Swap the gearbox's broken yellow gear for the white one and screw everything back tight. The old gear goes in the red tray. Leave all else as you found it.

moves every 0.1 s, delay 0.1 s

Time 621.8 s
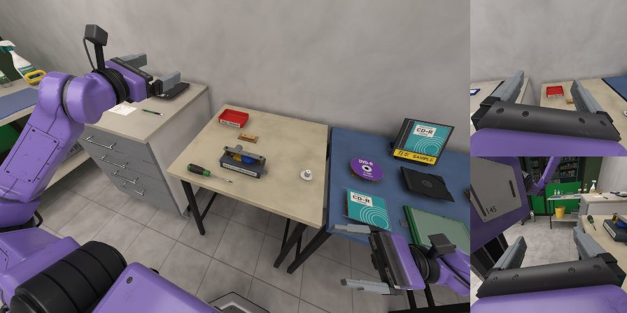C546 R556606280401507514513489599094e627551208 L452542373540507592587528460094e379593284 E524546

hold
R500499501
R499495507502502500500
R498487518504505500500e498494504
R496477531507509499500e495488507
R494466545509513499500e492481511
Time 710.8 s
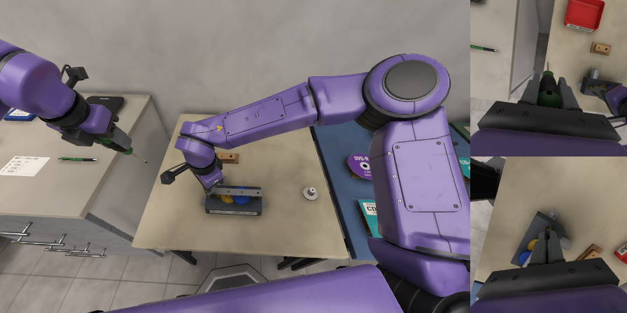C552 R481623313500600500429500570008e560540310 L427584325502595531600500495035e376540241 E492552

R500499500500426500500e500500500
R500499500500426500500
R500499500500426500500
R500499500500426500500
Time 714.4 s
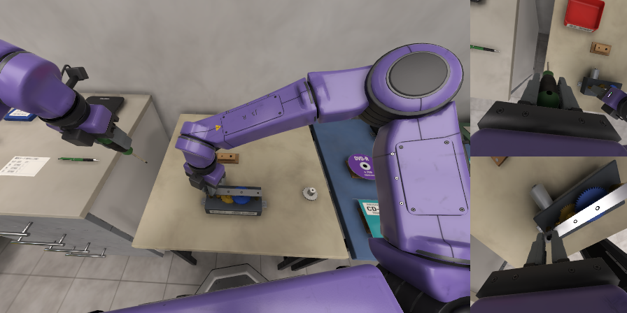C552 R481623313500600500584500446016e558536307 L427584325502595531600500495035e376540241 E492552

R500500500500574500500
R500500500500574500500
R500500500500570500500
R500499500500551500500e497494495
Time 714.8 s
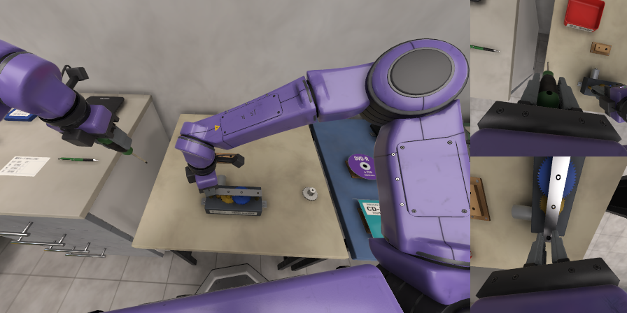C552 R481623313500600500518500402016e557534306 L427584325502595531600500495035e376540241 E492552

R500499500500525500492
R501499500500488500500
R501500500500457500500
R501500500500437500500
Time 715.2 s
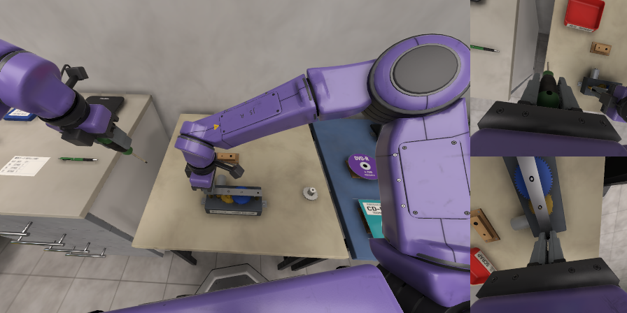C552 R481623313500600500503500400008e557533305 L427584325502595531600500495035e376540241 E492552

R501500500500429500500
R500500500500427500497
R500500500500427500500
R500500500500427500500e500503502
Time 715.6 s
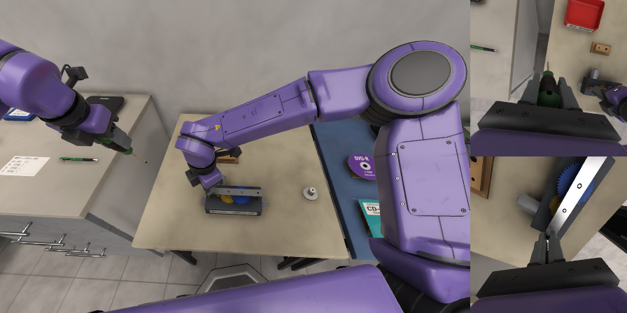C552 R481623313500600500567500425008e558535307 L427584325502595531600500495035e376540241 E492552

R500500500500426500500
R500500500500426500500
R500500500500426500500
R500500500500426500500
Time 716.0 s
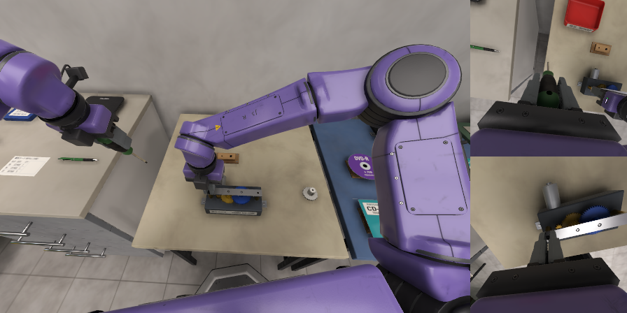C552 R481623313500600500600500509008e558536308 L427584325502595531600500495035e376540241 E492552

R500500500500426500500
R500500500500426501500
R500500500500426501500
R500500500500427500500
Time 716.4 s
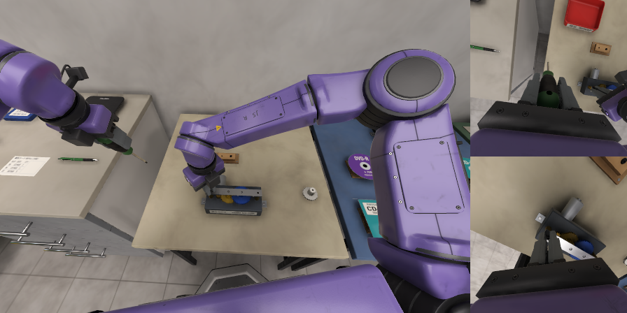C552 R481623313500600500569500573008e559538309 L427584325502595531600500495035e376540241 E492552

R500500500500427500500
R500499500500427500500e500500500
R500499500500426500500
R500499500500426500500
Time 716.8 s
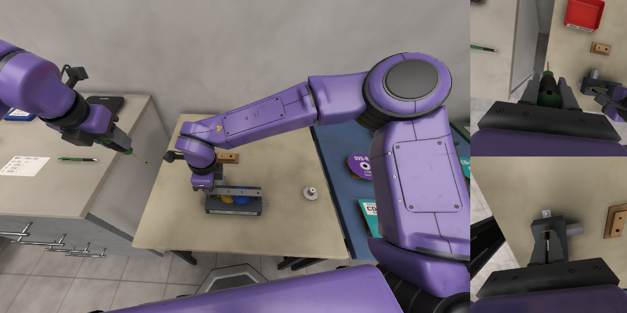C552 R481623313500600500483500599008e559539309 L427584325502595531600500495035e376540241 E492552

R500499500500426500500
R500499500500426500500
R500499500499426500500
R500499500500426500500
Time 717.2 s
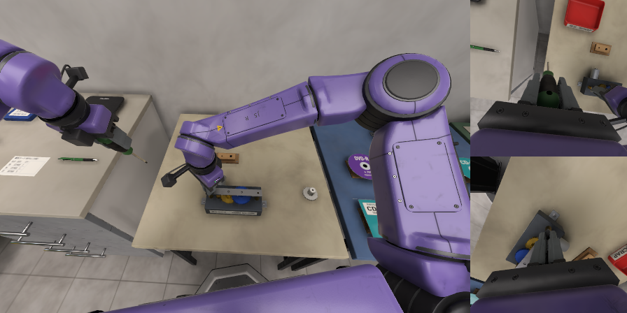C552 R481623313500600500422500563008e560539310 L427584325502595531600500495035e376540241 E492552

R500499500500426500500
R500499499500426500500
R500499499500426500500
R500499500500427500500e499499499
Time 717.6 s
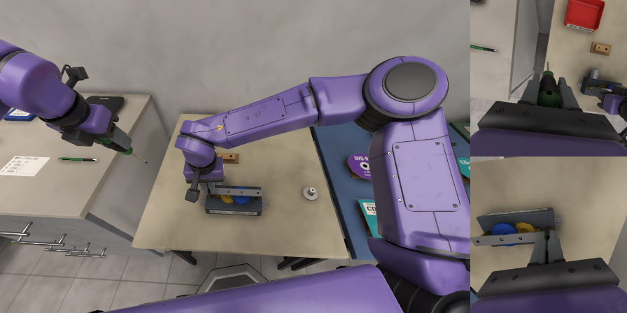C552 R481622313500600500403500474008e560541310 L427584325502595531600500495035e376540241 E492552

R500499500500430500500
R500500500500449500500
hold
hold
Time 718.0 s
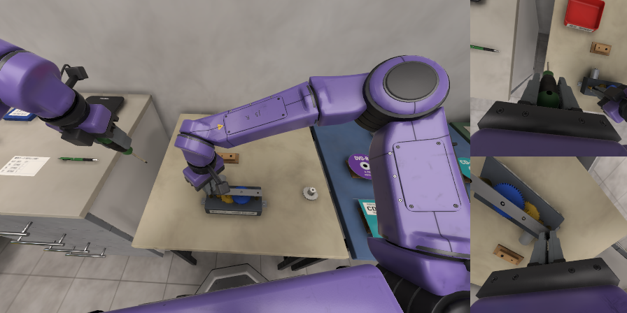C552 R481622313500600500437500422008e560540310 L427584325502595531600500495035e376540241 E492552

hold
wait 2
R500495500
R500490501500502500500
R501486508500514500500
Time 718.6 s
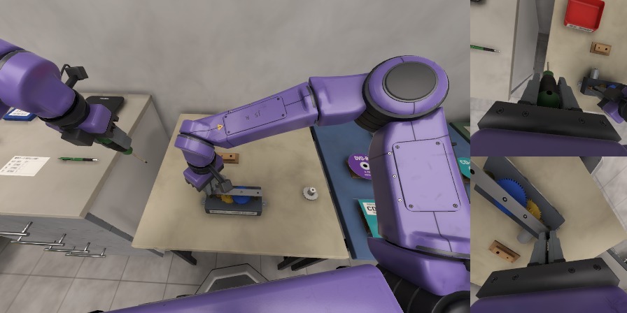C552 R480621313500600500439500421008e560540310 L427584325502595531600500495035e376540241 E492552

R503486515500528500500
R505493524500545500500
R506501530500556500500
R507507534500563500500
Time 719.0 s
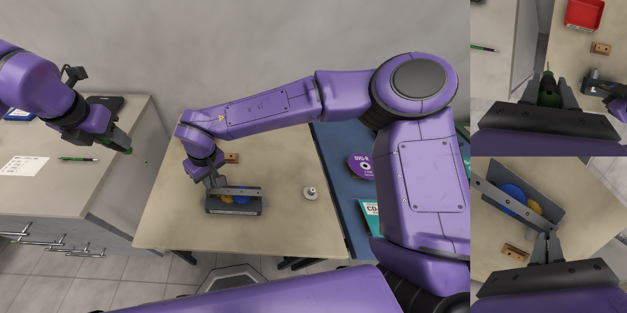C552 R481618317500600500421500438008e561539309 L427584325502595531600500495035e376540241 E492552

R507510535500565499500
R507510535500566500500
R507511535500566500500e497506503
R507510535501567500500
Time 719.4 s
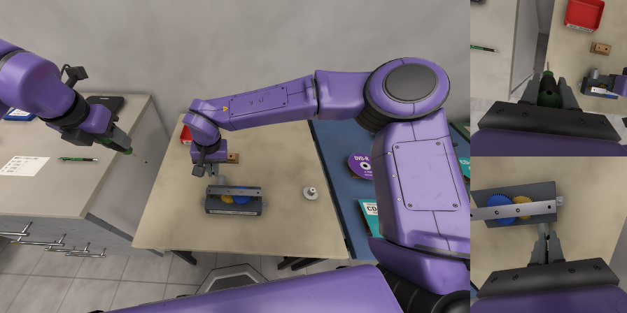C552 R483621329500600500401500515008e562542311 L427584325502595531600500495035e376540241 E492552

R507511535500567500500
R507510535501566500500
R507511535500566500500
R506510535501566500500
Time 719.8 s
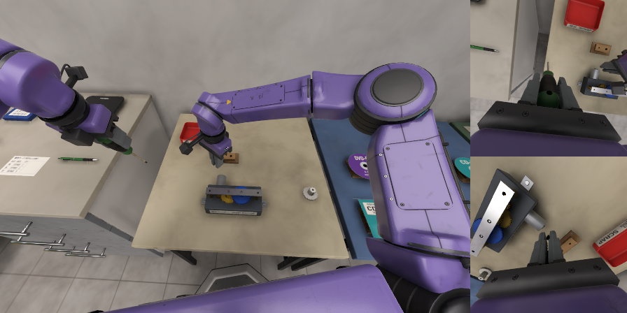C552 R485624339500600499431500572008e561544312 L427584325502595531600500495035e376540241 E492552

R506511535500566500500
R506510535501566500500
R507511534500564500500
R506517528501553500500
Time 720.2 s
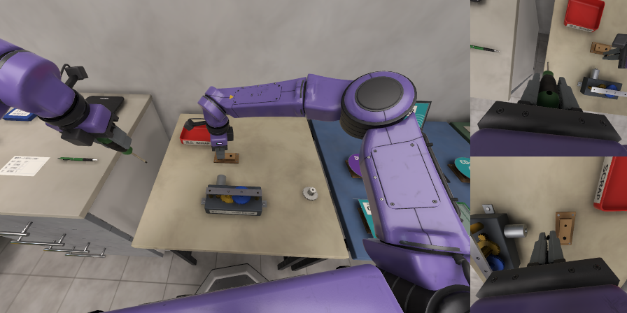C552 R487627351500600499498501600008e558548313 L427584325502595531600500495035e376540241 E492552

R504522520500539500500
R502518511501522500500
R501511505
hold
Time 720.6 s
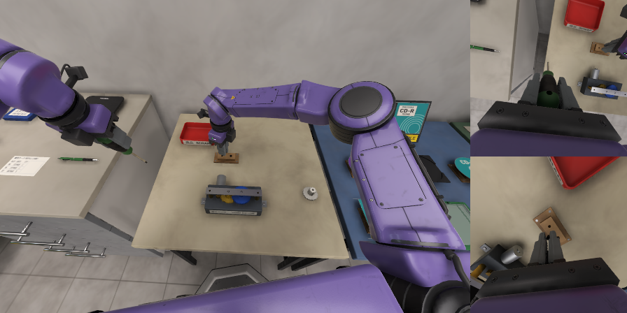C552 R489633358500600499547501588008e556553315 L427584325502595531600500495035e376540241 E492552

hold
hold
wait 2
R500500501
R498502501
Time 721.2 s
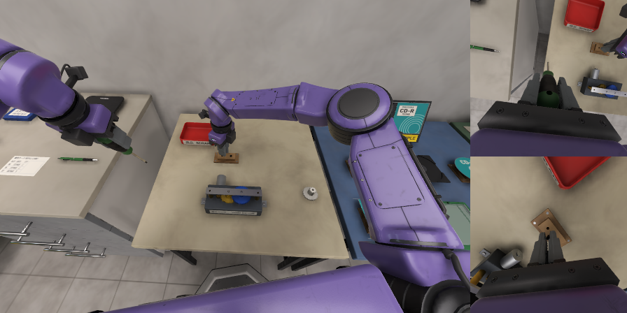C552 R489634359500600500549500587008e556553315 L427584325502595531600500495035e376540241 E492552

R497504502
R496505502
R495505503
R495505502
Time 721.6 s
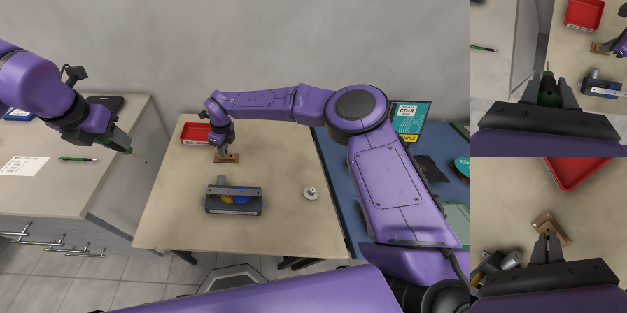C552 R488635359500600500549500587008e555554315 L427584325502595531600500495035e376540241 E492552

R497506502
R498507501
R500508500
R500507500
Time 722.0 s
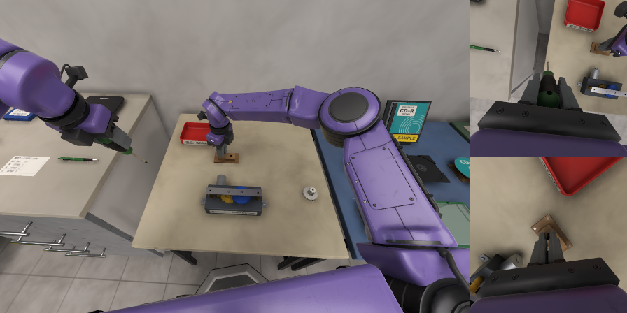C552 R487637360500600500549500587008e553556316 L427584325502595531600500495035e376540241 E492552

R500507500
R500506500
hold
hold
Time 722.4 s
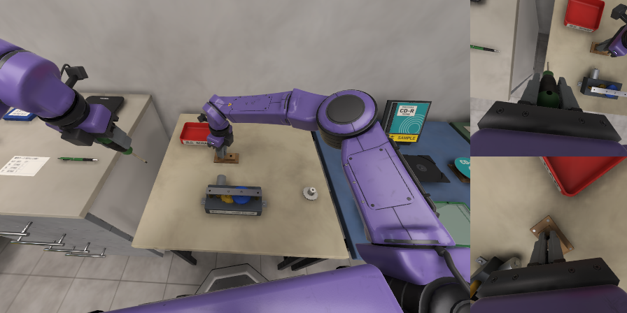C552 R487640360500600500549500587008e553557316 L427584325502595531600500495035e376540241 E492552

hold
hold
R500500500500500500522
hold
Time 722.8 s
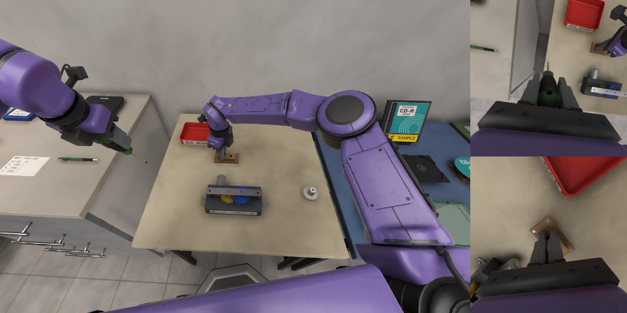C552 R487640360500600500549500587012e553557316 L427584325502595531600500495035e376540241 E492552

hold
hold
R500496500
R500491500
R502482494500499500510
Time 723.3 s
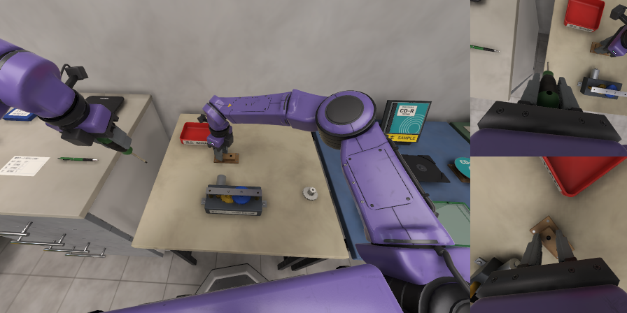C552 R487640360500600500549500587030e553557316 L427584325502595531600500495035e376540241 E492552

R505473483500496500500
R508468469500492500500e521469492
R511469456500488500500e527465489
R513471447499485500500
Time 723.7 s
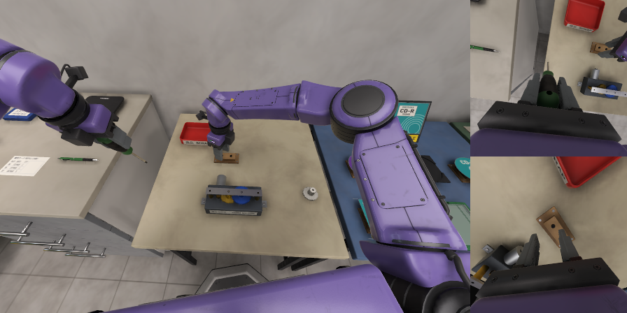C552 R489630353500600500543500590040e559549314 L427584325502595531600500495035e376540241 E492552

R515473443499484500500
R515474442499484499500
R515474441499484499500
R515474441499484499500
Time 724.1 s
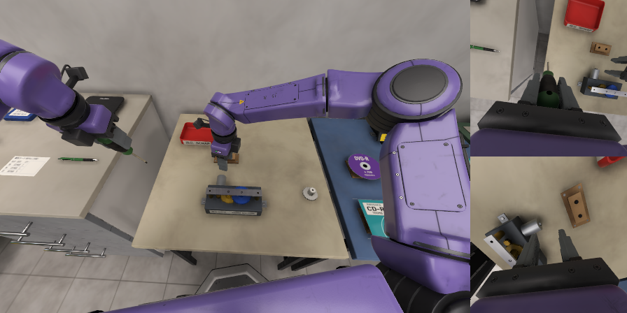C552 R493623337500600500528500596040e566541310 L427584325502595531600500495035e376540241 E492552

R516474441499484500500
R514478446500485500500
R512487454500487500500
R508495467499491500500
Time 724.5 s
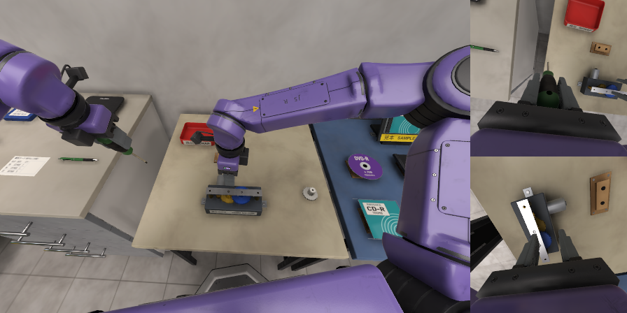C552 R497615318500600501511499599040e575535305 L427584325502595531600500495035e376540241 E492552

hold
R502500493
R501500498
hold
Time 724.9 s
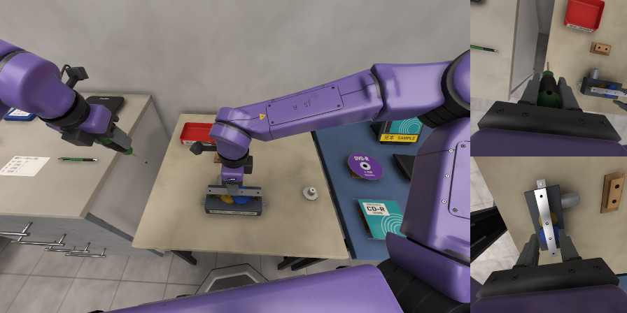C552 R499614312500600500505500600040e579533303 L427584325502595531600500495035e376540241 E492552

hold
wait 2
R500511500
R500521499
R501529499
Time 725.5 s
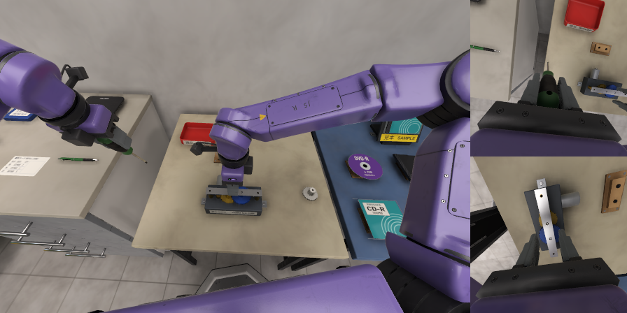C552 R499616312500600500505501600040e578534303 L427584325502595531600500495035e376540241 E492552

R501528499
R501520500
hold
hold
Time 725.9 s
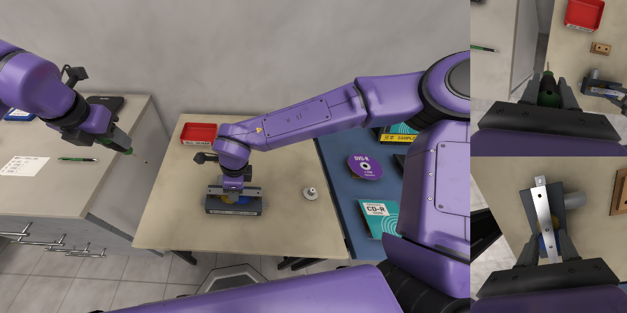C552 R499624312500600499505501600040e577537306 L427584325502595531600500495035e376540241 E492552

hold
hold
R500500500501500499460
hold
hold
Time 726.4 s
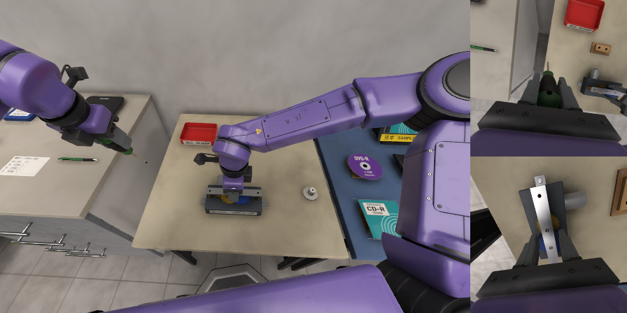C552 R499625312500600500505500600039e577537306 L427584325502595531600500495035e376540241 E492552

R500500499500500500500
hold
hold
R500495500
R500491497
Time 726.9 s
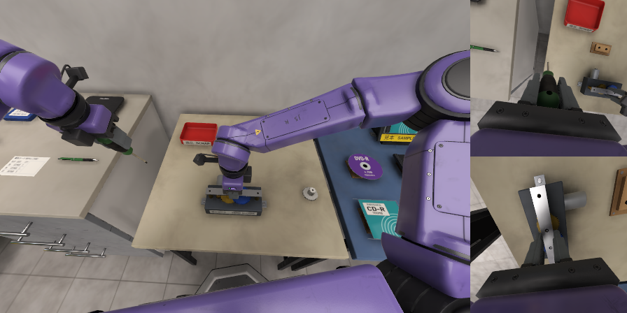C552 R499625312500600500505500600021e576537306 L427584325502595531600500495035e376540241 E492552

R500486486
R500487471
R500503460
R500523455
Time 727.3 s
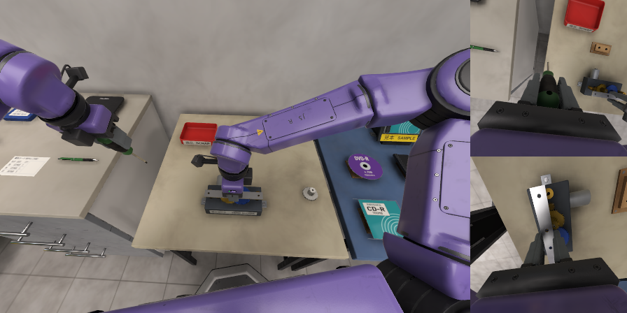C552 R499621307500600500505500600021e577535305 L427584325502595531600500495035e376540241 E492552

R500539455e481507509
R500545459e476510511
R500541468
R500535478
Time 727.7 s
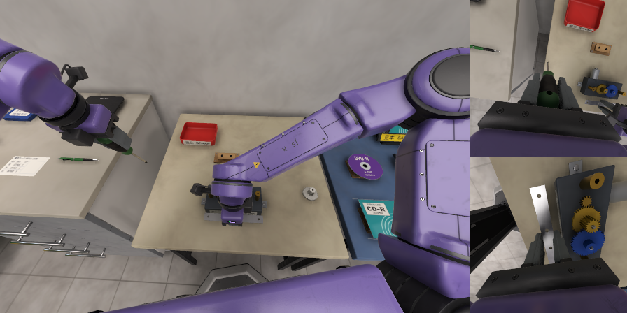C552 R499634291501600500505500600021e570537308 L427584325502595531600500495035e376540241 E492552

R500530487
R500526493
R501518497
R500509499
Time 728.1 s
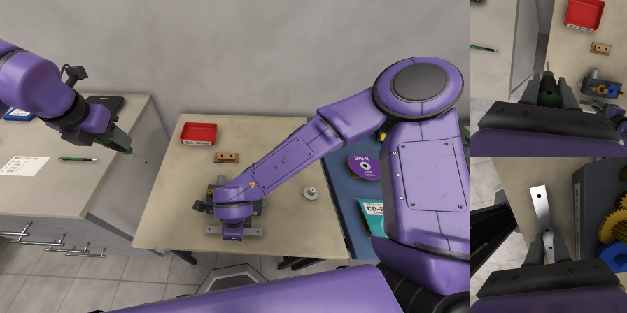C552 R499643288500600500505500600021e566541310 L427584325502595531600500495035e376540241 E492552

hold
hold
hold
R500500500500499500515
hold
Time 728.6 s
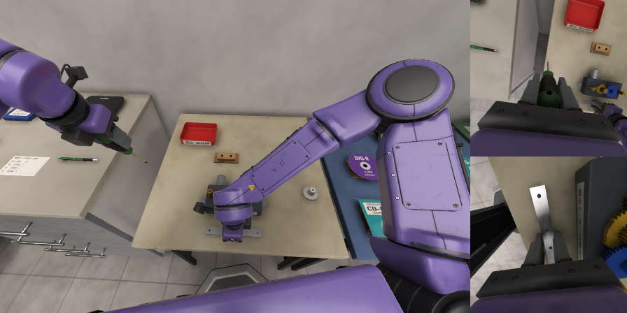C552 R499644288500600500505500600021e564542311 L427584325502595531600500495035e376540241 E492552

hold
hold
R500496500
R500489500
R501475502500501501500
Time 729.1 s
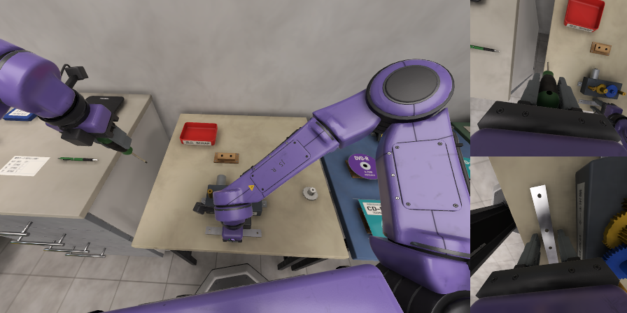C552 R499644288500600500504500600036e564542311 L427584325502595531600500495035e376540241 E492552

R502459505500503502500
R503447513501506505500
R506441523503510508500
R509445535504515513500
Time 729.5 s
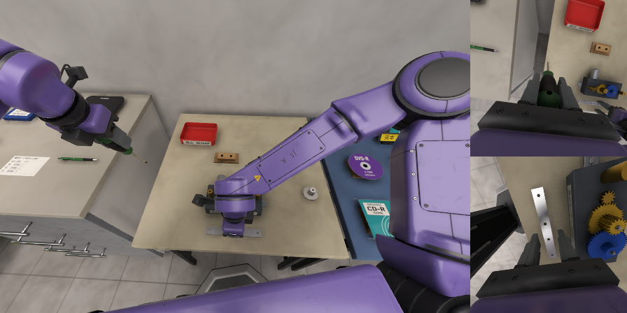C552 R499633290498600501507500600036e572537307 L427584325502595531600499495035e376540241 E492552

R512455546505519517500
R512470551504521519500
R512486548503520518500
R509496536502515513500
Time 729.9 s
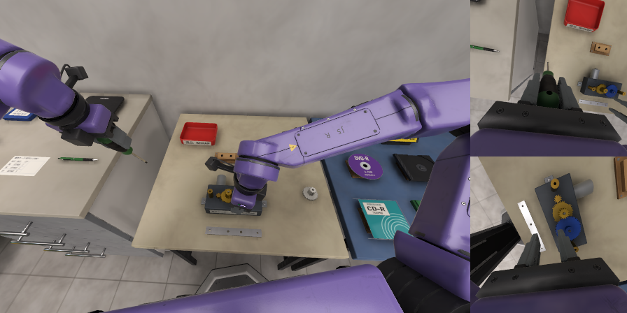C552 R502617303482598507526498597036e592537300 L427584325502595531600499495035e376540241 E492552

R505501520
hold
R500500502501501501500
hold
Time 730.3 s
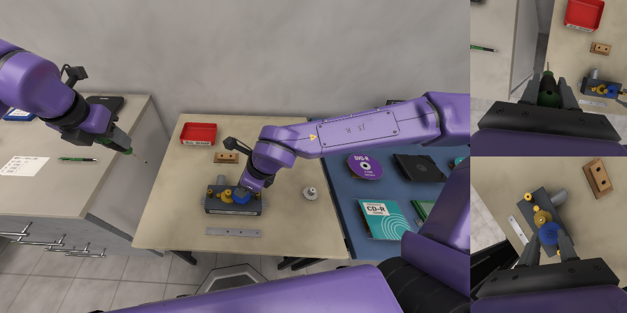C552 R505617312472595511538500592036e600541297 L427584325502595531600500495035e376540241 E492552

hold
hold
hold
hold
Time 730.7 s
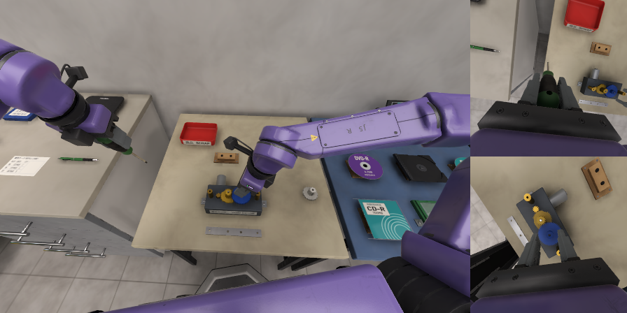C552 R505616312472595512538500592036e601541297 L427584325502595531600500495035e376540241 E492552

R500511500
R501521500
R501529500
R500528500
R500520500
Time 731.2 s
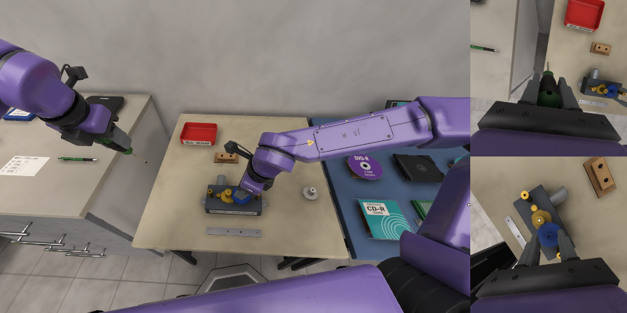C552 R505622312472595512538500592036e600543298 L427584325502595531600500495035e376540241 E492552

hold
hold
hold
hold
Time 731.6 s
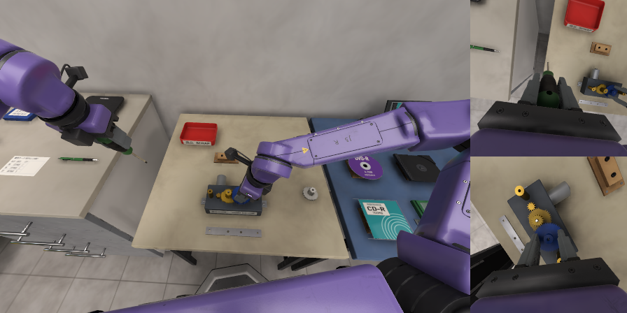C552 R505627312472595512538500592036e599544300 L427584325502595531600500495035e376540241 E492552

R500500500500500500464
hold
hold
hold
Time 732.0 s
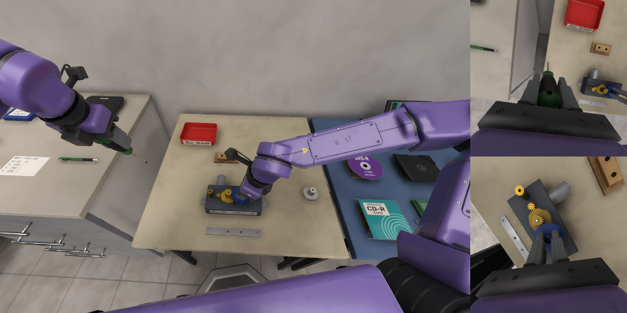C552 R505627312472595512538500592016e599544300 L427584325502595531600500495035e376540241 E492552

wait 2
R500490500
R500481500
R500470500
R500465502
